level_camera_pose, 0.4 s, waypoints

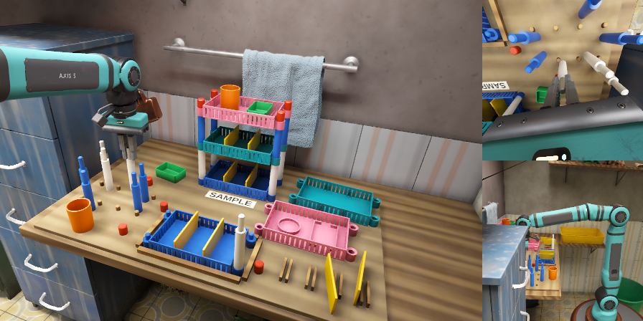R -291 427 784, 0 100 0, -99 0 15, 11. Camera 563, 2 48 88, 100 -5 0
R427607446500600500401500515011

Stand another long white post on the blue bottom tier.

R442593444500600500401500515000
